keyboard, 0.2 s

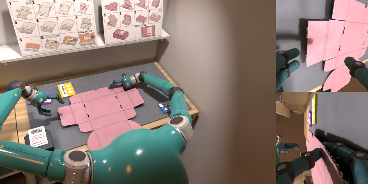R -62 976 1028, -91 28 -32, 21 95 21, 0, tips 0 -8 142, 12 8 145, -12 7 145. L -337 897 755, 53 80 27, 72 -59 36, 77, tips 0 48 145, 12 -46 146, -12 -46 147. Base. Camera 1024, 9 69 72, 99 -13 0

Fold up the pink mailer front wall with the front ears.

L> d25 r8 w12 k3 j5 z3
